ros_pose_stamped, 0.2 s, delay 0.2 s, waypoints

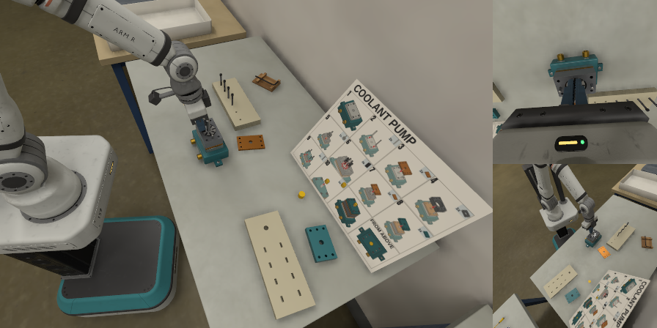R 463 169 116, 13 4 -99, -31 95 0, 3. Base. Camera 526 -362 693, 9 56 -83, 100 -8 5
pose: {position: {x: 0.4634, y: 0.1691, z: 0.1163}, orientation: {x: -0.155, y: 0.986, z: 0.011, w: 0.068}}
gripper: {position: 0.0028}
base: {forward: 0.0000, left: 0.0000, turn_left: 0.000}

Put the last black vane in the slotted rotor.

pose: {position: {x: 0.4619, y: 0.1702, z: 0.1143}, orientation: {x: -0.155, y: 0.986, z: 0.009, w: 0.054}}
gripper: {position: 0.0000}
base: {forward: -0.0002, left: 0.0000, turn_left: 0.000}
